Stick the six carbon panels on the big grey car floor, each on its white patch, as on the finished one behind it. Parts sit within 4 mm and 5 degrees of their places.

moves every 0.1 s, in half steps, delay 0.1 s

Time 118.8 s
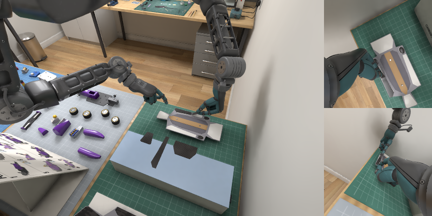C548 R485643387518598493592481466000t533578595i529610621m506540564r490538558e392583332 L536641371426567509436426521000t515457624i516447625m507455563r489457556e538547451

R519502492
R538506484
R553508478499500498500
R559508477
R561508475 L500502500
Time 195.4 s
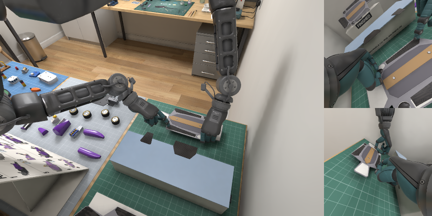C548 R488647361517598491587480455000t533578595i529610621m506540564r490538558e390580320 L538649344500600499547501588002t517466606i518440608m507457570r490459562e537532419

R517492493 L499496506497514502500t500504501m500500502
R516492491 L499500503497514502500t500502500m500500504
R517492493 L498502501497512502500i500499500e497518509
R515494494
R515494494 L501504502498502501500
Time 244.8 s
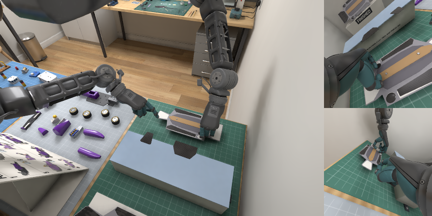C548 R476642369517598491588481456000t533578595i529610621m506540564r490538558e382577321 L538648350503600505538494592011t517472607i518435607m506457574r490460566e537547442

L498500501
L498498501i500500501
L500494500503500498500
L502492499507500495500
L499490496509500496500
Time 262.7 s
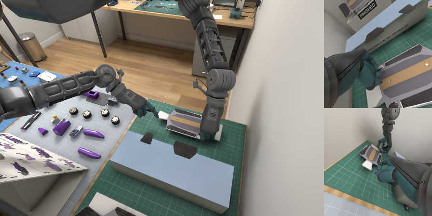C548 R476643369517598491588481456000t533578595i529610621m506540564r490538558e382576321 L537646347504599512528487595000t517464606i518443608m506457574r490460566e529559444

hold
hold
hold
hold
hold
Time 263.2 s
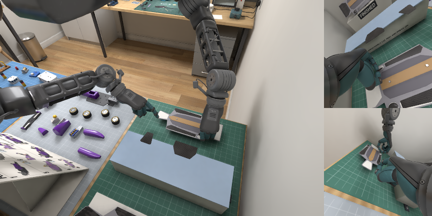C548 R476643369517598491588481456000t533578595i529610621m506540564r490538558e382576321 L537646347504599512528487595000t517464606i518443608m506457574r490460566e529559444

Lt500496500i500505500
hold
Lt500496500i500505500
Lt500496500i500503500
Lt500500499i500502499
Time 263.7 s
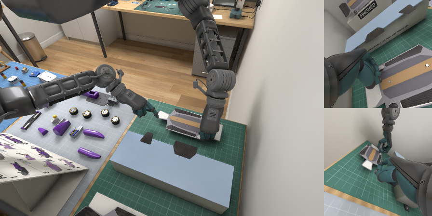C548 R476643369517598491588481456000t533578595i529610621m506540564r490538558e382576321 L537646347504599512528487595000t517460606i519447608m506457574r490460566e529559444

L499500498m500500498r500500498
Lt501499499i501503498
L499500498m500500497r500500497
hold
L499500498
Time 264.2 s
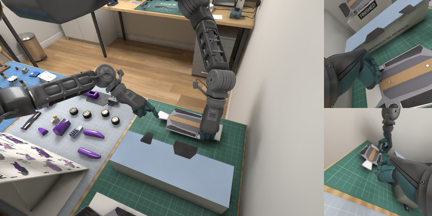C548 R476643369517598491588481456000t533578595i529610621m506540564r490538558e382576321 L536646346504599512528487595000t517460606i519448608m507457572r490460564e529559443

hold
L499500498m500499499
hold
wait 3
L499498498500504500500
L499498496502508499500
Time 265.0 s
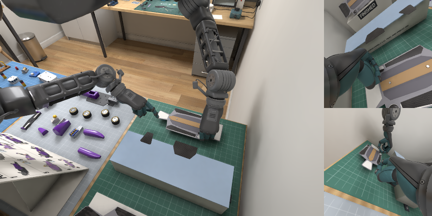C548 R476643369517598491588481456000t533578595i529610621m506540564r490538558e382576321 L536646346504599512528487595000t518460606i519448608m507456570r490460563e529559443

L499498496503510498500
L498500497504512499500
L499500498503510501500
L501500497502508499500
L501500497502506499500
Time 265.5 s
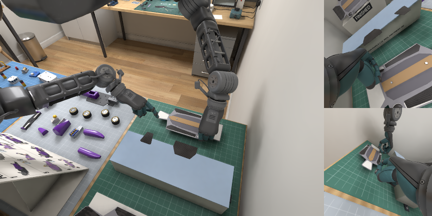C548 R476643369517598491588481456000t533578595i529610621m506540564r490538558e382576321 L536646345506599514537485592000t518460606i519448608m507456570r490460563e529558440

hold
L500502500500502500500
hold
hold
hold
L500500500504500499500
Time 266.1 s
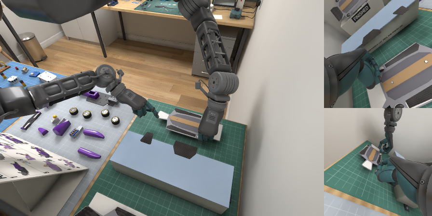C548 R476643369517598491588481456000t533578595i529610621m506540564r490538558e382576321 L536646345507599514539484591000t518460606i519448608m507456570r490460563e529558439

L500502500508500497500
L502502499509500496500
L500502500508500497500
L499500498505500497500
L500500500
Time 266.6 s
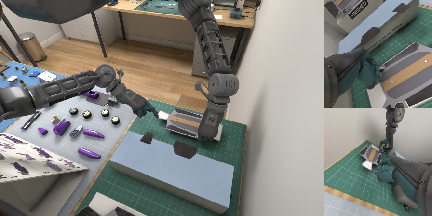C548 R476643369517598491588481456000t533578595i529610621m506540564r490538558e382576321 L536646345509597521539477589000t518460606i519448608m507456570r490460563e529557436

hold
hold
L501502502t500499500i500501500
L499502503t500500499i500501500
L499504503t500502500i500498500
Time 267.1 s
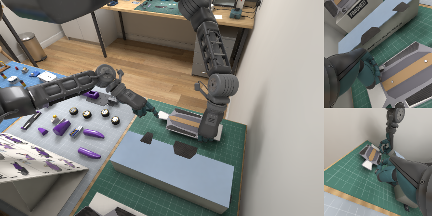C548 R476643369517598491588481456000t533578595i529610621m506540564r490538558e382576321 L536646345510597521539477589000t517460606i519448608m507456570r490460563e529557436

Lt500503500i500497500
L498504501
Lt500501500i499497500m500500501r500500501
Lm500500502r500500502
L500500500m500500503r500500503
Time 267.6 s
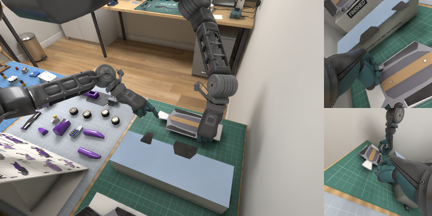C548 R475643369517598491588481456000t533578595i529610621m506540564r490538558e382576321 L536647345510597521539477589000t517463606i519444608m507456571r490460563e529557436

hold
hold
L498502501m500500501
hold
L496500501
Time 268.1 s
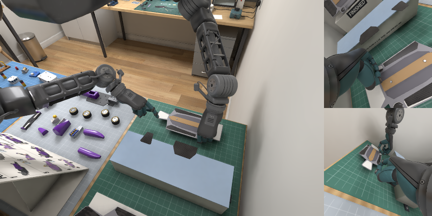C548 R476643369517598491588481456000t533578595i529610621m506540564r490538558e382576321 L536647346510597521539477589000t517463606i518443608m507456573r490460566e529557436

hold
L496500501
L496500498
hold
L498500497
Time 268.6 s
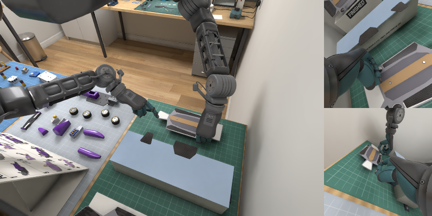C548 R476643369517598491588481456000t533578595i529610621m506540564r490538558e382576321 L535647345510597521539477589000t517463606i518443608m507456574r490460566e529558436

hold
hold
hold
Lt500505500i499495499
Lt500506501i499494500
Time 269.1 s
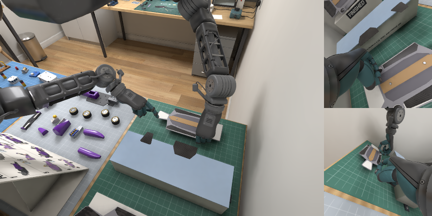C548 R476643369517598491588481456000t533578595i529610621m506540564r490538558e382576321 L535647345510597521539477589000t517463606i518443608m507456574r490460566e528558436

hold
Lt500503500
L500502500
hold
hold
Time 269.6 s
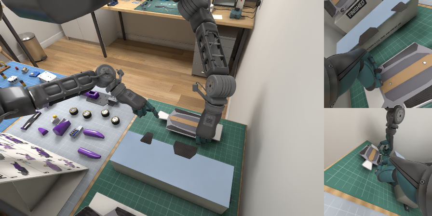C548 R476643369517598491588481456000t533578595i529610621m506540564r490538558e382576321 L535648345510597521539477589007t517469606i518437608m507456574r490460566e528558436

hold
Lt500505500i500495499
Lt500507502i499494500
L498502501t500506501
Lt500503500
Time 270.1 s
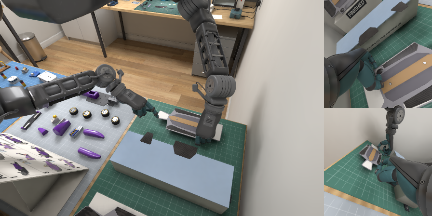C548 R476643369517598491588481456000t533578595i529610621m506540564r490538558e382576321 L535648345510597521539477589014t517474607i517433608m507456574r490460566e528558436

Li500499500
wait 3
L501502497495500503500
L498502494491500504500
L498506497487500506500
L499508498486500507500
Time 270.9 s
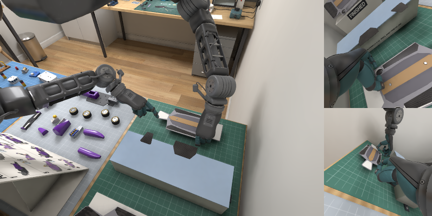C548 R476643369517598491588481456000t533578595i529610621m506540564r490538558e382576321 L534648344508598518539480590017t517475607i517431608m507456574r490460566e528559437

L502508499489500505500
L499504498494500502500
L498502497
L499502498
hold
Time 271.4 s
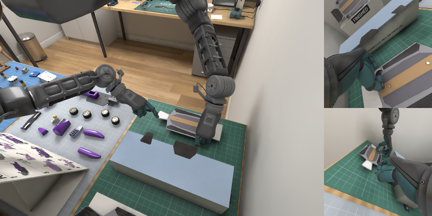C548 R476643369517598491588481456000t533578595i529610621m506540564r490538558e382576321 L534650344505599510539489591017t517475607i517431608m507456574r490460566e527561439

hold
hold
L499500498
L498500497
L499500496
L499500496
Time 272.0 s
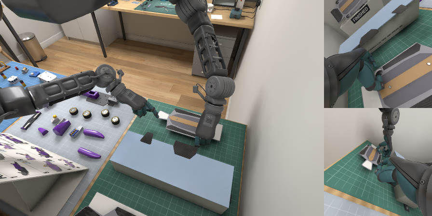C548 R476643369517598491588481456000t533578595i529610621m506540564r490538558e382576321 L534650343505599510539489591017t517475607i517431608m507456574r490460566e526561438

L499500496
L498500497
hold
hold
hold
L500500500500502500500
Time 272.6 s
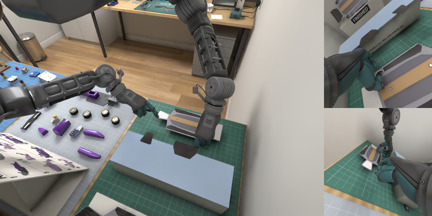C548 R476643369517598491588481456000t533578595i529610621m506540564r490538558e382576321 L533650342505599510539489591017t517475607i517431608m507456574r490460566e526561437

L499500498500504500500
L499500496500506500500
L499500496500506500500
hold
hold
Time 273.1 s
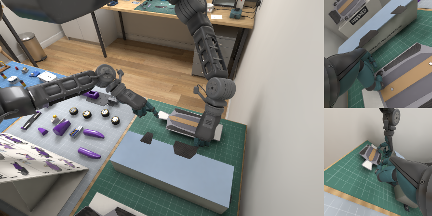C548 R476643369517598491588481456000t533578595i529610621m506540564r490538558e382576321 L533650342505599510543489590017t517475607i517431608m507456574r490460566e526561436

hold
L499498503
L501496504502498499500
L500494507505498497500
L501492509509498496500e513486498
L501492512511496495500
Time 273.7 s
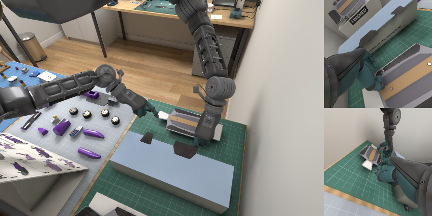C548 R476643369517598491588481456000t533578595i529610621m506540564r490538558e382576321 L533649343506599511542487590017t517475607i517431608m507456574r490460566e526560437

L499492513511498495500
L498496511511498495500
L497498507509500496500
L498498501506500498500
hold
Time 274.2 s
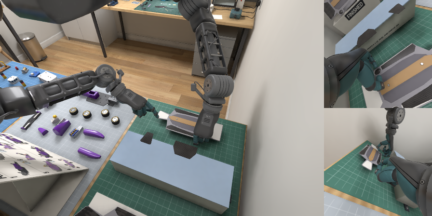C548 R476643369517598491588481456000t533578595i529610621m506540564r490538558e382577321 L533647346510597521540477589017t517475607i517431608m507456574r490460566e529557436

hold
hold
R525500487 L508486494495498503500
R551502475499500498500 L520472486491498504500
R569502467 L536468482485496506500
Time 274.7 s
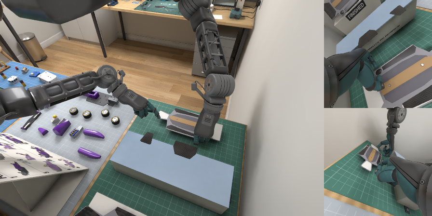C548 R479643367517598491588481456000t533578595i529610622m506540564r490538558e383577321 L534645345509598520539478589017t517475607i517431608m507456574r490460566e529557436

R570502464499502498500 L538474481481494508500
R573500462e546516493 L525486490486496507500
R575500461e549516491 L509494496
R575502461499500498500e549516493
R573502465e547514494
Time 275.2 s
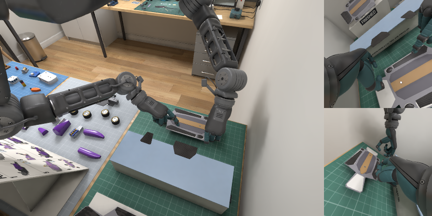C548 R498643357518598490587480455000t533578595i529610622m506540564r490538558e394581320 L540641341504599510538490592017t517475607i517431608m507456574r490460566e530557438

R568504468501502497500e545510496
R560506471
R544510479499500498500
R531510486
R515506494499500498500
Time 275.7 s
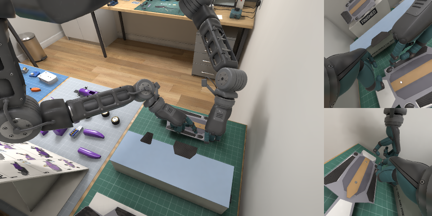C548 R514645350519598490587478455000t533578595i529610621m506540564r490538558e406584319 L540641341504599510538489592017t517475607i517431608m507456574r490460566e530557438

R506502498
hold
hold
R502504496
R505510494
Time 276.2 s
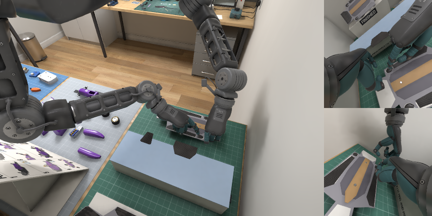C548 R515646350520597489586477455000t533578595i529610621m506540564r490538558e407585319 L540641341504599510538489592017t517475607i517431608m507456574r490460566e530557438

R508512494
R508510497
R506506498
R503504498
R503504498
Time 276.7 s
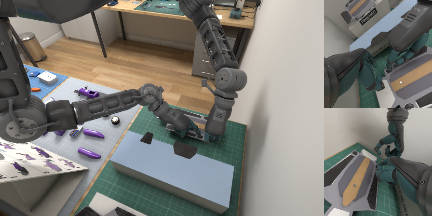C548 R517648349520597489586477455000t533578595i529610621m506540564r490538558e409585320 L540641341504599510538489592017t517475607i517431608m507456574r490460566e530557438

hold
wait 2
R500502500
R500504500
R500504500
R498506501
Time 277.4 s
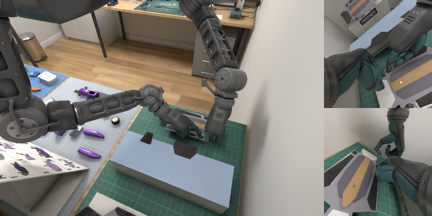C548 R518649348520597489586477455000t533578595i529610621m506540564r490538558e409585320 L540641341504599510538489592017t517475607i517431608m507456574r490460566e530557438

Ri500499500
R497508502
R496510501i499497501
R494510502501500502500
R496510501
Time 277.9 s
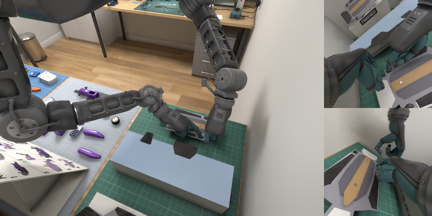C548 R517650348521597489586476455000t533578595i529613620m506540564r490538558e409585320 L540641341504599510538489592017t517475607i517431608m507456574r490460566e530557438

R496512501i500494502
R496512501
hold
hold
R496510501
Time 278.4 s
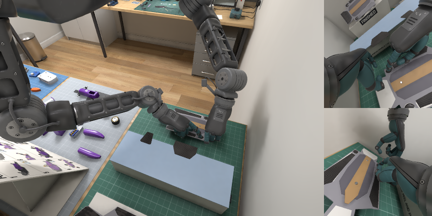C548 R517650349522597489586475455000t533578595i529614619m506540564r490538558e408585320 L540641341504599510538489592017t517475607i517431608m507456574r490460566e530557438

hold
R497506499i500492503
R500502500i500491504
R502496499i500491504
R503490498i499490504
R500486500i499490504
R493482505i499492503
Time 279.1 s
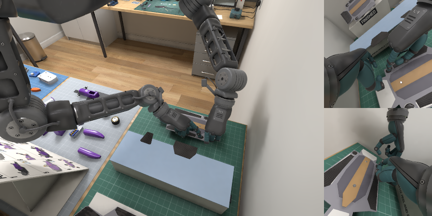C548 R518648348521597489586477455000t533578595i529607622m506540564r490538558e409585320 L540641341504599510538489592017t517475607i517431608m507456574r490460566e530557438

R469476519499500503500i500498501e482496495
R444472536496498505500i500505498
R425480549490498507500i500507497
R417488559484498509500 L500500500500498500500
R412492563481498511500i500503499e462496533 L504494499500488500500
